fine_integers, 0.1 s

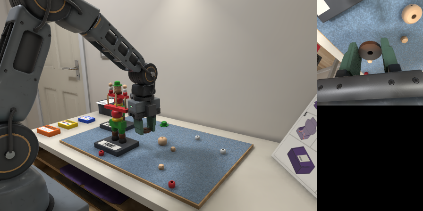R 464 -29 104, 0 0 -100, 97 -25 0, 37. Base. Camera -64 -521 382, 75 61 -26, 63 -78 -2
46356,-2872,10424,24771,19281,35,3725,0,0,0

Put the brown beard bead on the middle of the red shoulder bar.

46240,-2341,15318,24855,19173,35,3272,2,0,-5
